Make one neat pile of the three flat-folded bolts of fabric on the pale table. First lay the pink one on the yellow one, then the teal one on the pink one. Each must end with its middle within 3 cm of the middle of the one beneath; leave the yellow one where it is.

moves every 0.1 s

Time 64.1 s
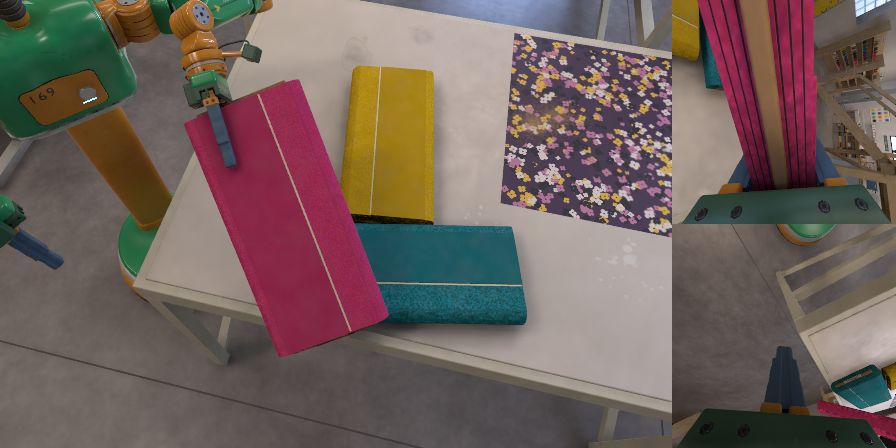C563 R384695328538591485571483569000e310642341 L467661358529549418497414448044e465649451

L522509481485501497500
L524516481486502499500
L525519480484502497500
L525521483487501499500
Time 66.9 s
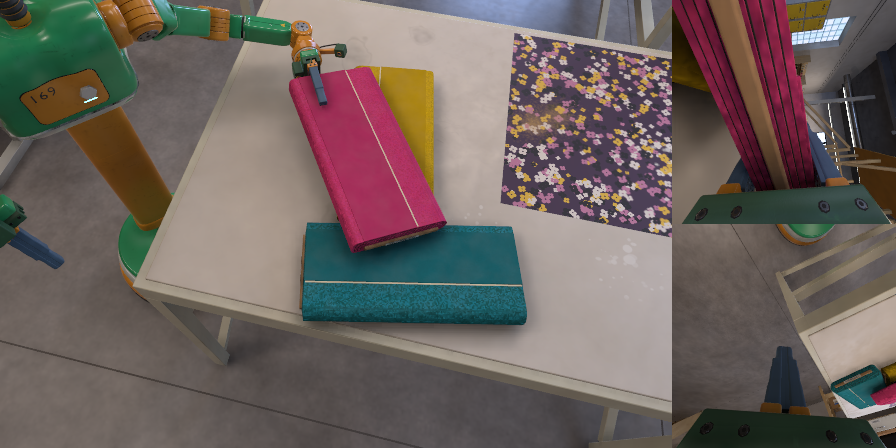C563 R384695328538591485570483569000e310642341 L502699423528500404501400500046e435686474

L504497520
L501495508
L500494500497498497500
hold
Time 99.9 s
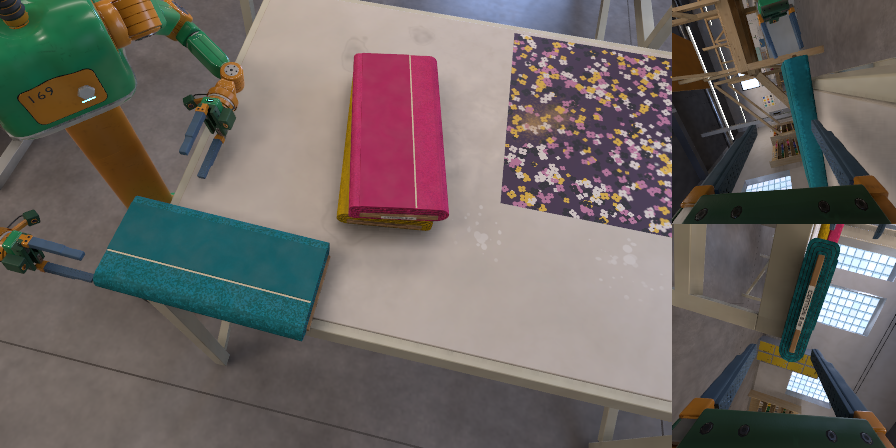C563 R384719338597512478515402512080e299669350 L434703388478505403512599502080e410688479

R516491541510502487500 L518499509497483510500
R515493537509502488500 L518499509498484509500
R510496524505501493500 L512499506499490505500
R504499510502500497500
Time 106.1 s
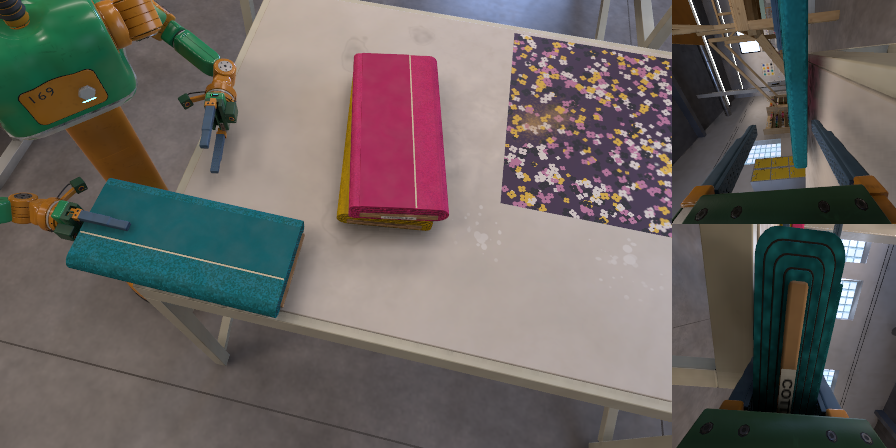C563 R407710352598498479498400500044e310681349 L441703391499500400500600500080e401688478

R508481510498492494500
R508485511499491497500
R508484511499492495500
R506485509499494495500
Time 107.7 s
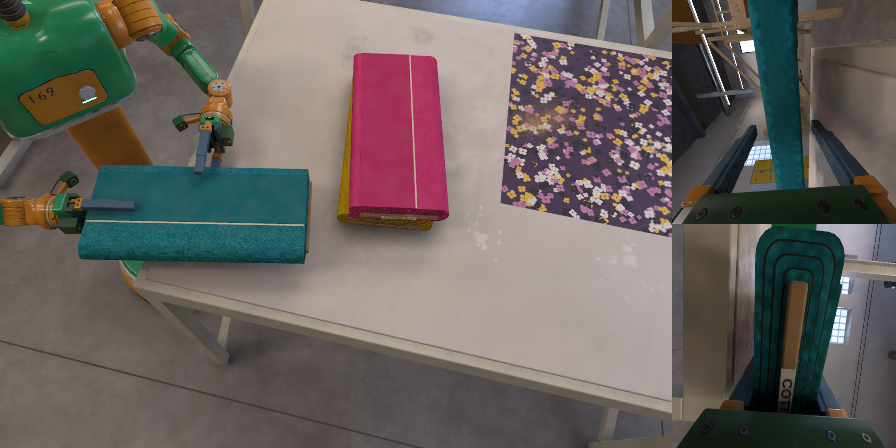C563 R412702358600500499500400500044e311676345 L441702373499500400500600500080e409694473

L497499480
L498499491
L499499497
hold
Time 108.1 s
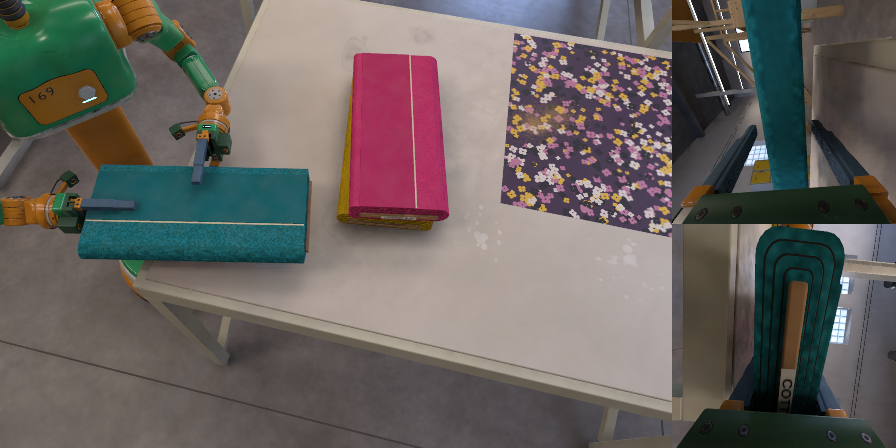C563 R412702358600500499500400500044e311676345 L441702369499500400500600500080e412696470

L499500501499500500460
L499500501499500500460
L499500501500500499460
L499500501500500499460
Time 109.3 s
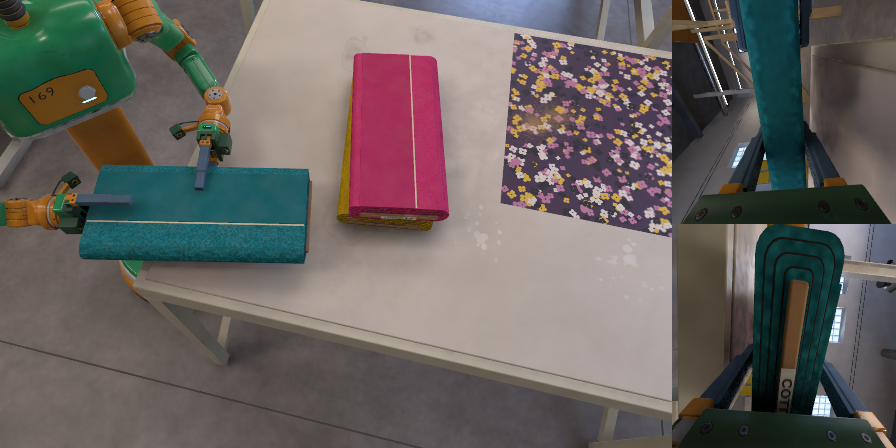C563 R412702358600496499496400500080e311677345 L441703369499502400500600502044e412696470

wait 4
R498499501
hold
hold
hold
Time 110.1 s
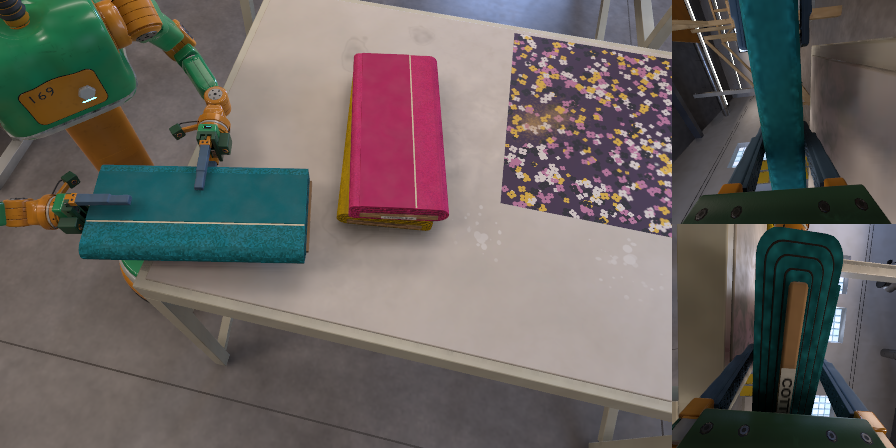C563 R411702358600496499496400500080e311677345 L441703369499502400500600502044e412696470

R499497501 L499495500
R499491501e501490498 L499488500e502492500
R499482501e502482498 L499479501e501483500
R499476502e501477499 L498473501e500479499
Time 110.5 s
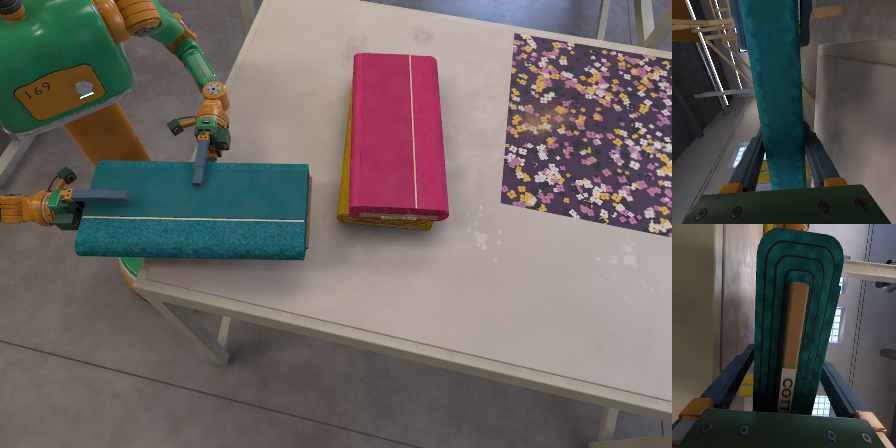C563 R411697358600496499496400500080e311673345 L441697369499502400500600502044e413692471

R499474502e499477500 L499470501e501479500
R499476501e499478500 L499472500497500500500e500480499
R499480501e501479500 L499477500e497482496
R499487501e503484500 L499484500e494486494
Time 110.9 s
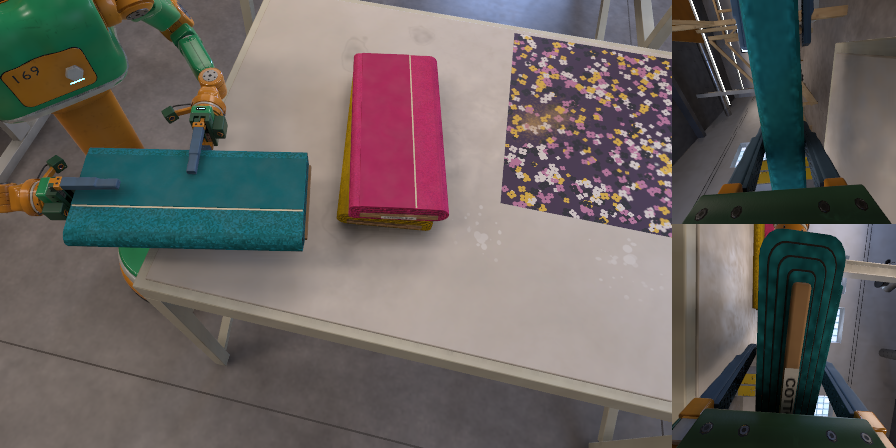C563 R411688359600496499496400500080e311663345 L441688369499501400500600501044e414683472

Le494494495
hold
hold
L498497501497500499500
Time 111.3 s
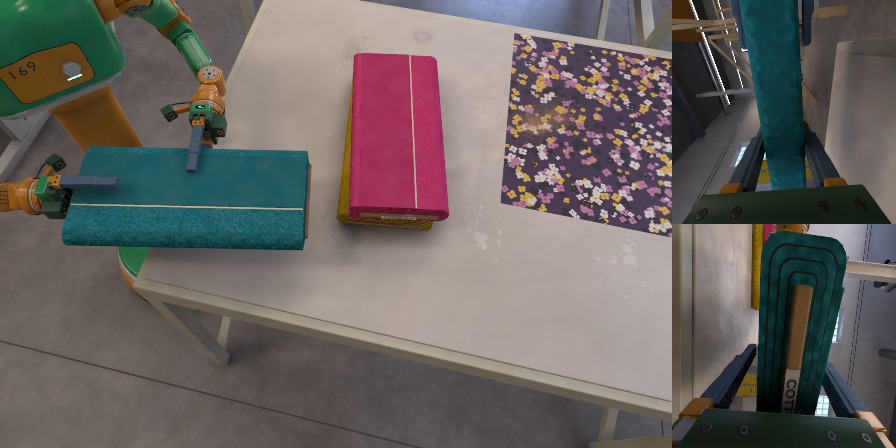C563 R411687359600496499496400500080e312661345 L441687369499501400500600501044e413681471

hold
R489499501 L501497501498499500500
R469499502 L505497502498497501500
R453500503 L509496504497494500500
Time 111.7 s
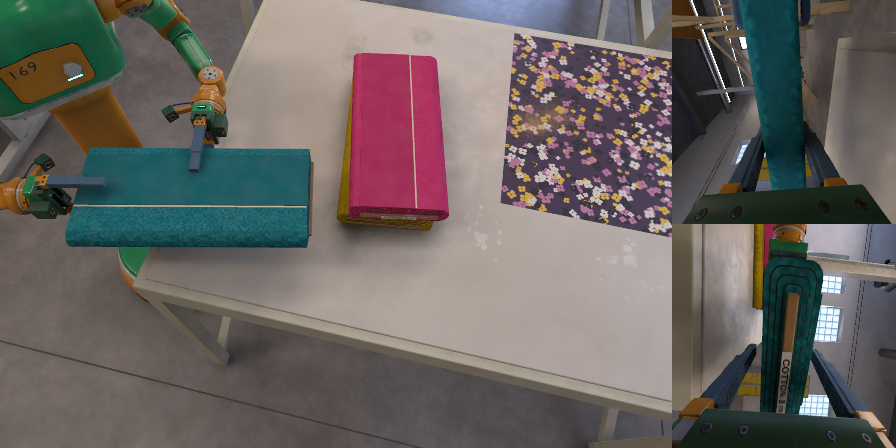C563 R403687359600496499496400500080e307659346 L443687369502500400499600500044e412681471

R446499502 L514496506498491499500
R449499503 L520496508498489499500
R459499503 L527494510498486500500
R473500503 L533494512498483500500
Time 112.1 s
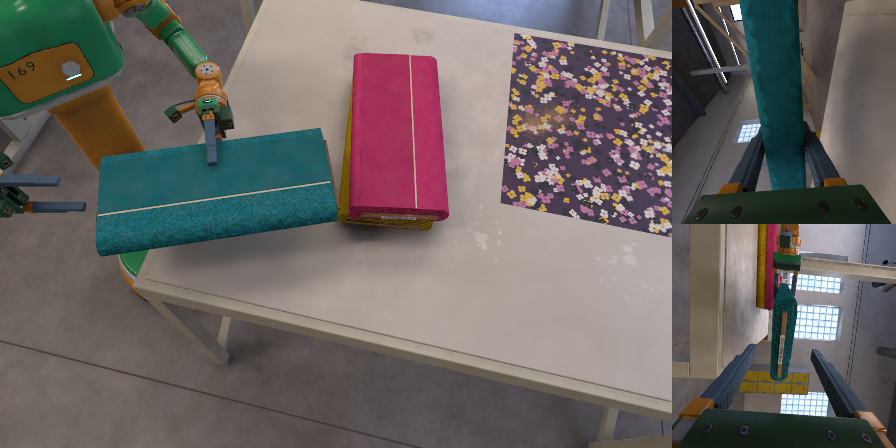C563 R386687359600497499497400500080e295649353 L451687373518500402500600500044e408681471

R487500502 L535494514498482500500
L535493515497483499500
L534494515498482499500
R499499501 L534495516498481499500
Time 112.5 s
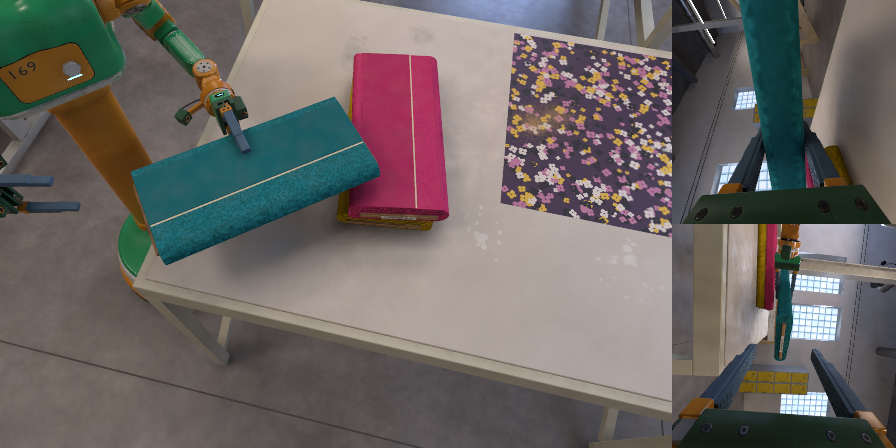C563 R383687359600496499496400500080e294648354 L468686380549500413499600500044e404681470

L532495517498482499500
L532495517498483499500
L533495517498482499500
L533495517499482498500
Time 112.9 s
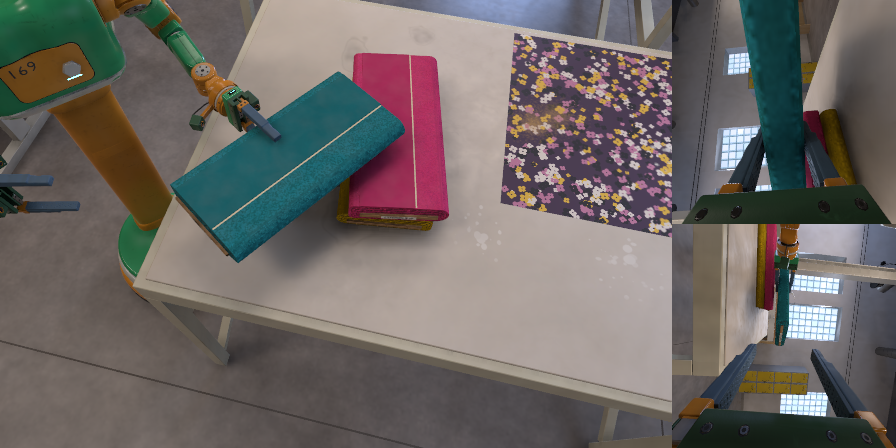C563 R383687359600496499496400500080e293648354 L482686388572500430499600499044e408680471

L532494518499483498500
L531493519499483498500e515504494
L530493519498482498500e512507490
L529493520498482497500e508510485
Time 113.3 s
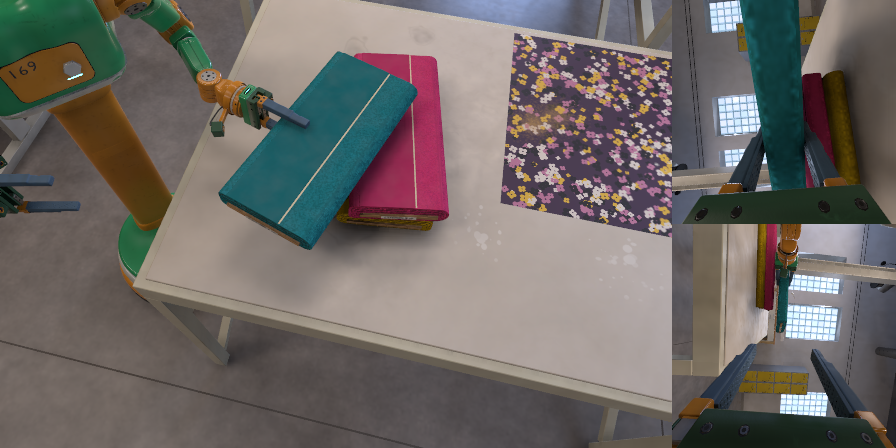C563 R383687359600496499496400500080e293648354 L494686396587501450498600499044e414682469

L529494521499483497500e505511482
L529495522499483498500e505511480
L528496522499482497500
L525497521499483497500
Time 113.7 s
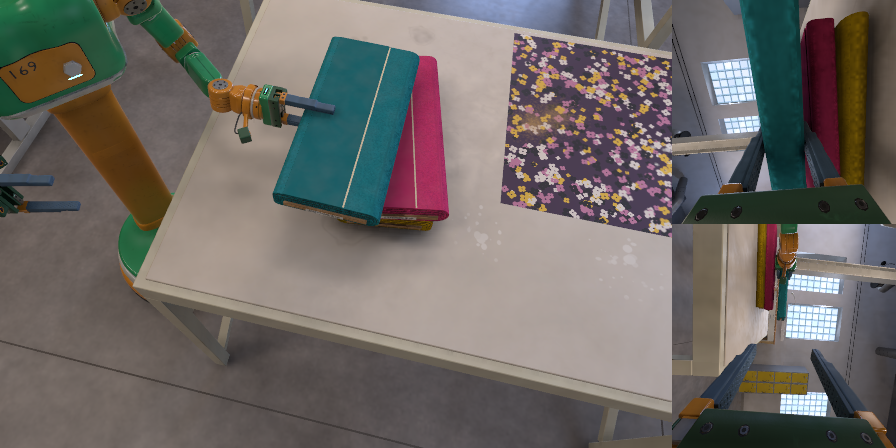C563 R383687359600496499496400500080e293648354 L508687406598501480499600498044e417687460

L521497519500486497500
L516497516500489497500
L511497512500492497500
L505498507500496498500
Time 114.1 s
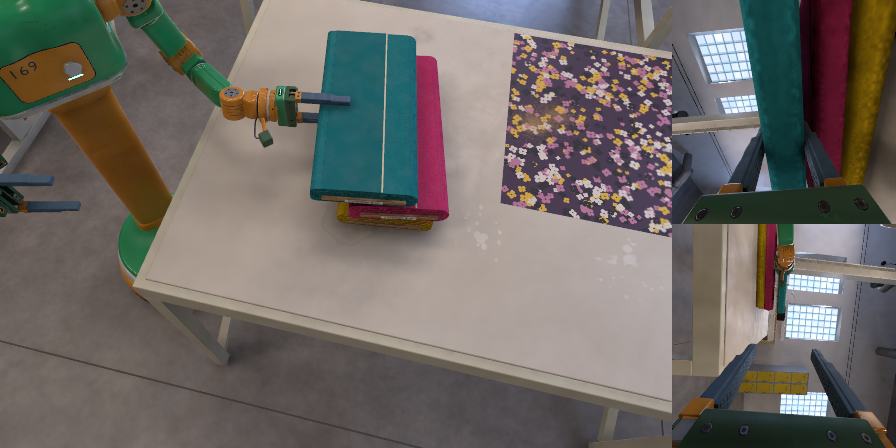C563 R383687359600496499496400500080e293648354 L515688412600501495499600498044e419689453

L501496502
hold
L498495500500500496500
hold
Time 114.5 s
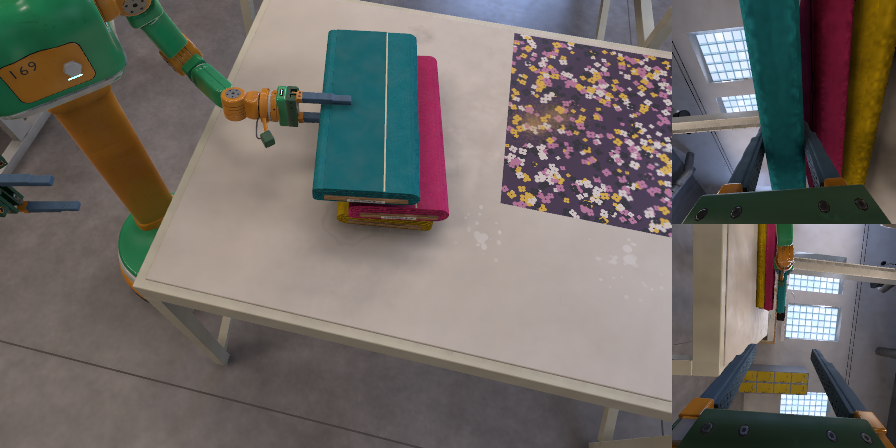C563 R383687359600496499496400500080e293648354 L515688413600500495500600498044e420690453

L498497501501500497500
L499496501
hold
hold
hold
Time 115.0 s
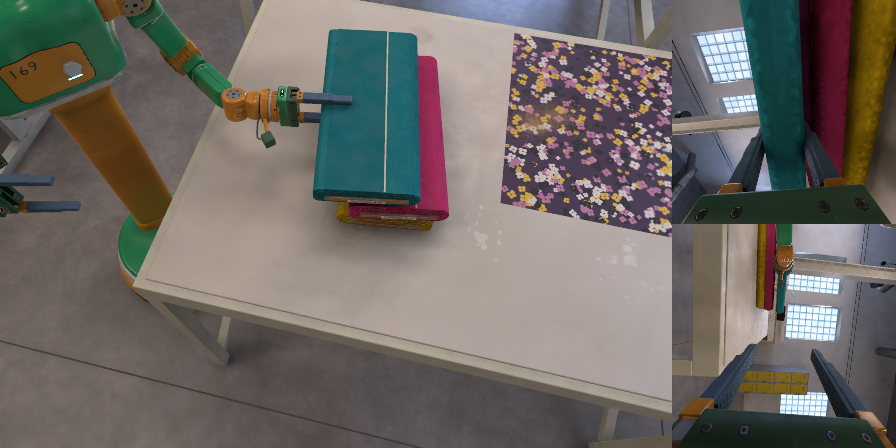C563 R383687359600496499496400500080e293648354 L515688413600500495500600499044e420689453

R497500500 L497494501
L496493501500499497500
hold
R498500500
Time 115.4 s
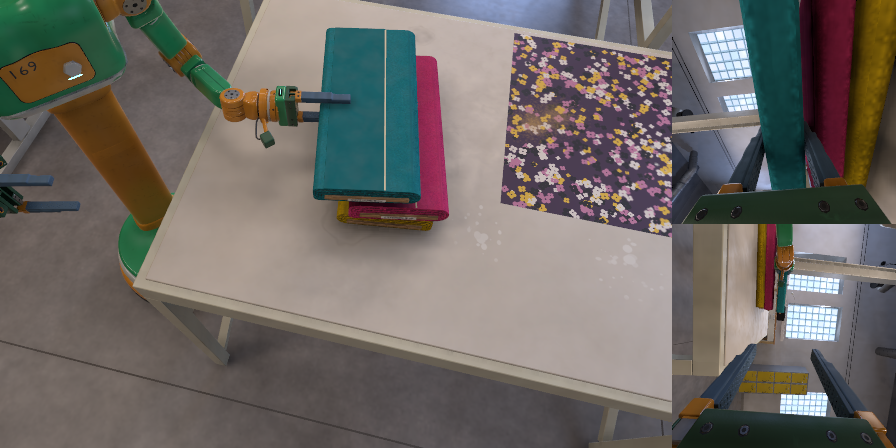C563 R383687359600496499496400500080e293648354 L515687413600499496501600500044e419690452

L499496500500501498500
R498500500
L498498502
L499504504
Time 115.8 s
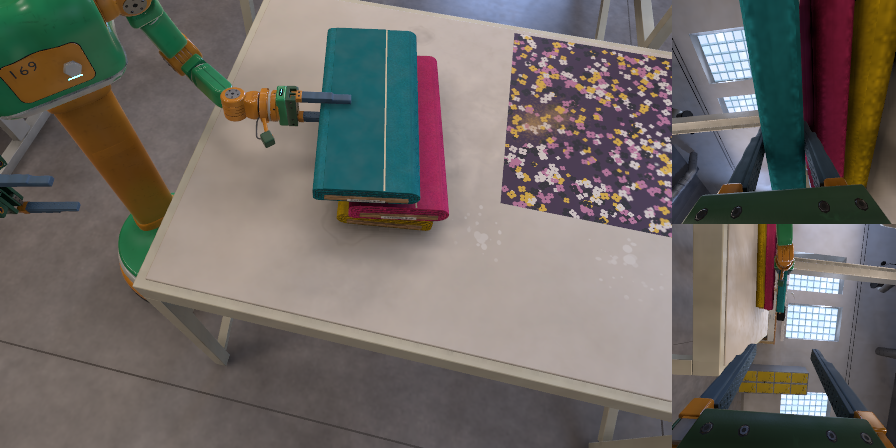C563 R383687359600496499496400500080e293648354 L515688413600499496501600500044e419689453

L501509505
L502508505500500499500
L500506503
L498502502
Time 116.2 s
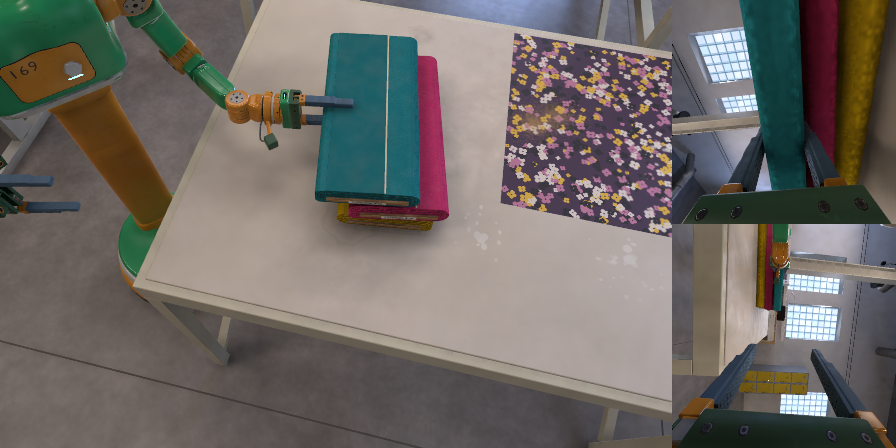C563 R383687359600496499496400500080e293648354 L516692415600500495500600500044e419689453

L498501500500499500524
L498499500
hold
hold
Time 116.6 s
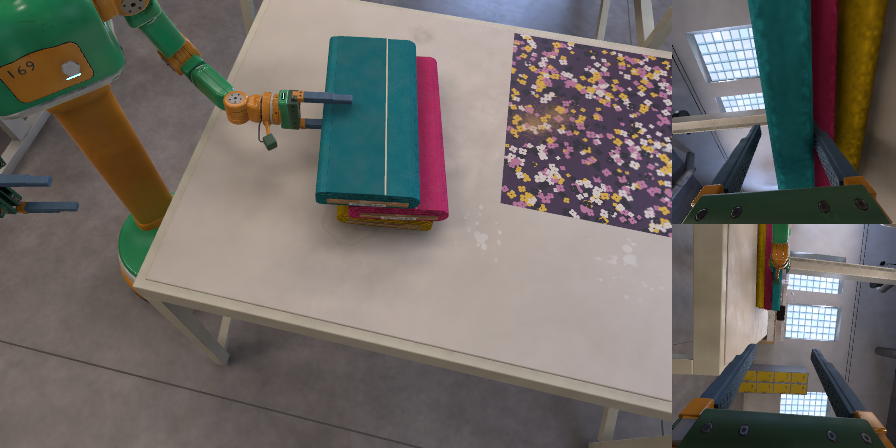C563 R382687359600496499496400500080e293648354 L515692415600500496500600500068e419689453

hold
hold
hold
hold
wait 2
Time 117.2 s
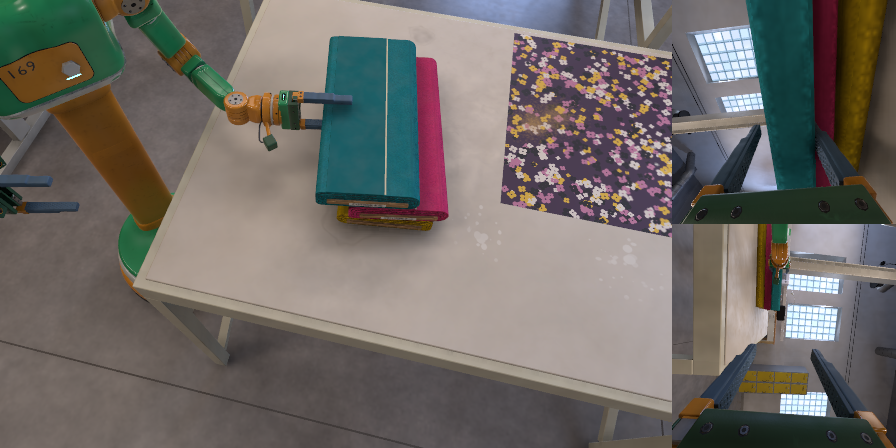C563 R382687359600496499496400500080e293648354 L515692415600500496500600500068e419690453

L500501501
L501502501
hold
hold
hold
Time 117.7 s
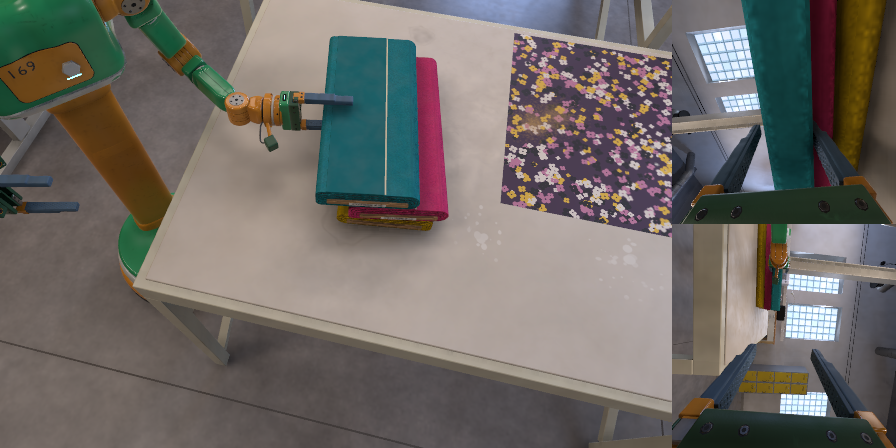C563 R382687359600496499496400500080e293648354 L516693415600500496500600500068e419690452

L485502502
L470504503
L460502504
L458500504
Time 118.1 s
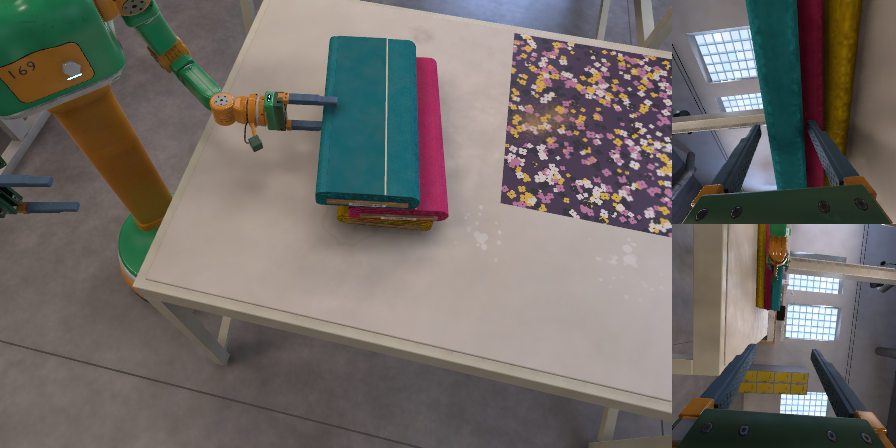C563 R382687359600496499496400500080e293648354 L505694415600501496499600500068e411689455

L468500503
L480500502
L492500501
hold
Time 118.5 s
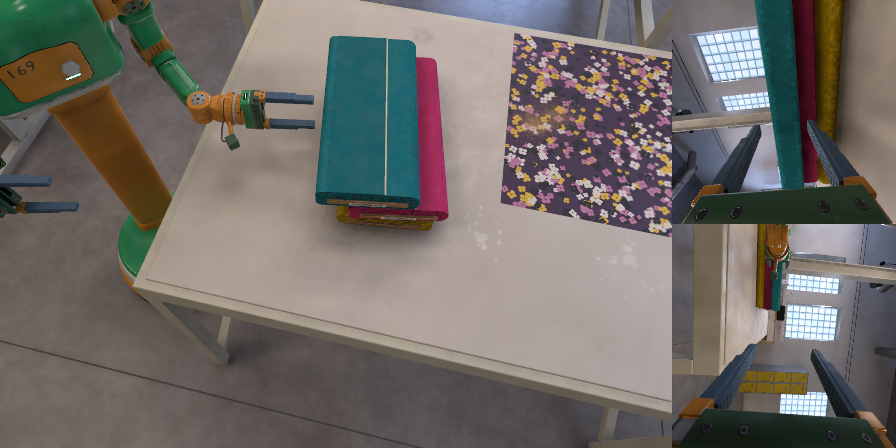C563 R382687359600496499496400500080e293648354 L496694416600500496500600500068e404688457

hold
L500500500500500500460
L499500500500500500460
L499500501500500500460
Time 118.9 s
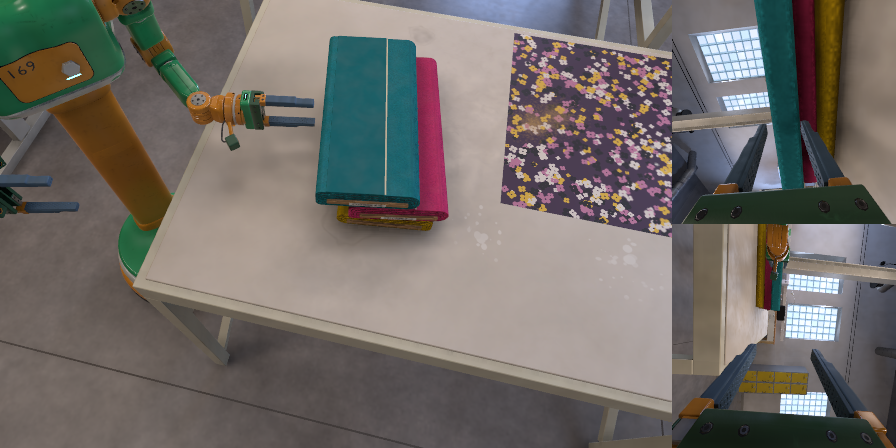C563 R382687359600496499496400500080e293648354 L496694415600500496500600500038e404688457

L500500501500500500478
hold
hold
L502500501
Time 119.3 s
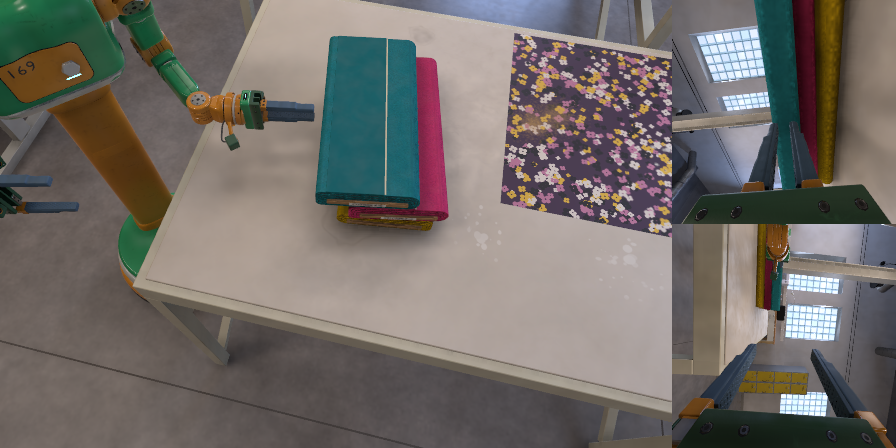C563 R382687359600496499496400500080e293648354 L496694415600500496500600500016e404688457

L511500500
L520500499
L524501499
L524501499
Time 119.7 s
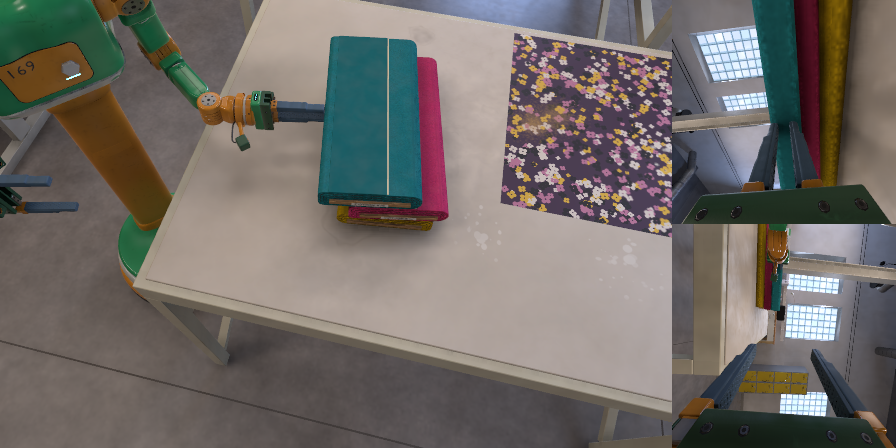C563 R382687359600496499496400500080e293648354 L502694415600500496500600500016e409689455

L525501499
L526501499
L526502499
L524502499
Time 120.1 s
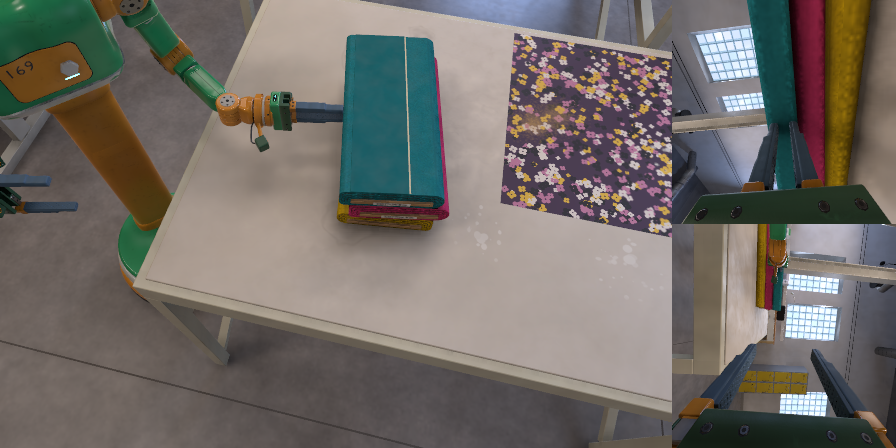C563 R382687359600496499496400500080e293648354 L512694415600500496500600500016e416690453

L516501500
hold
hold
hold
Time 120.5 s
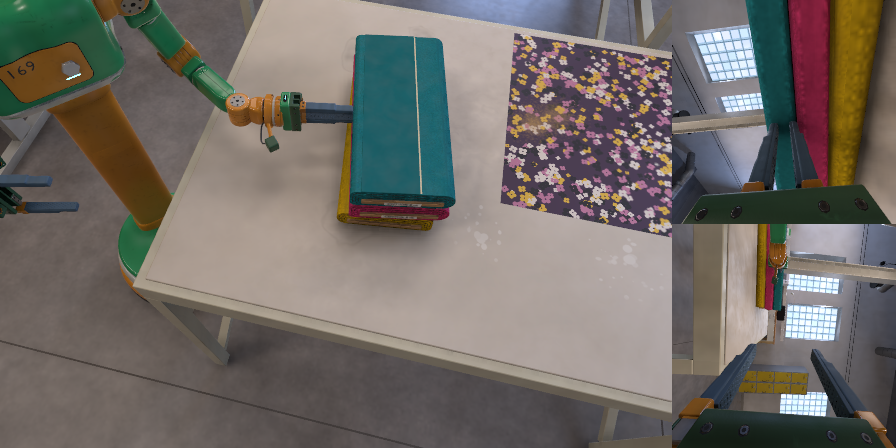C563 R382687359600496499496400500080e293648354 L516694415600500496500600500016e419690452

hold
L482501501e489499508
L463500502500500500540
L451496504500500500540
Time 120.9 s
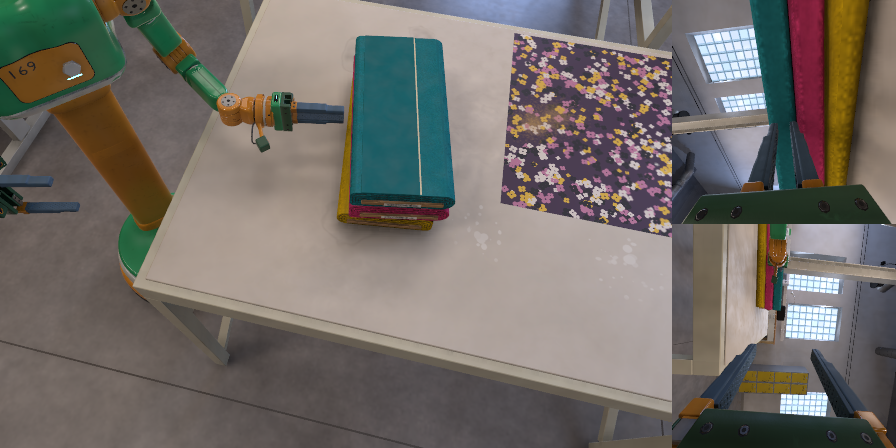C563 R383687359600496499496400500080e293648354 L511694415600501496499600500017e414689455

L449492505499500499540
L452490505499500499532
L459490504
L475494503
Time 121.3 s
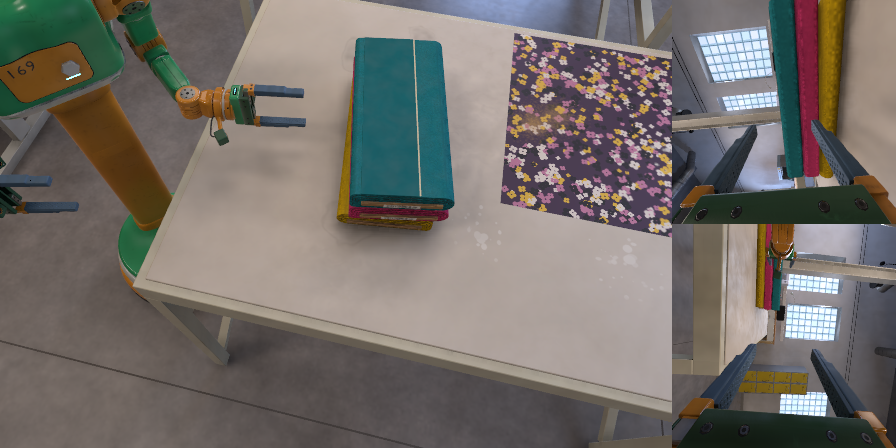C563 R382687359600496499496400500080e293648354 L491691416600501495499600500080e399686460

L491498502500499499500
L500500501
hold
hold
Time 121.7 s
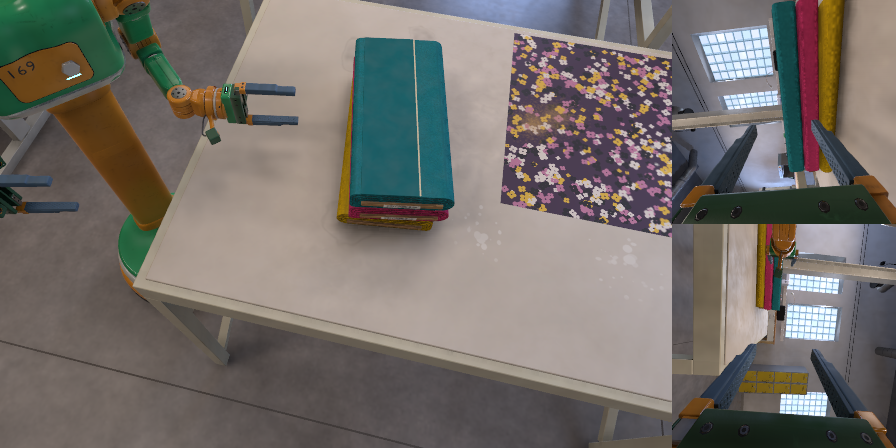C563 R382687359600496499496400500080e293648354 L487690416600500496500600500080e397685460

hold
hold
hold
hold
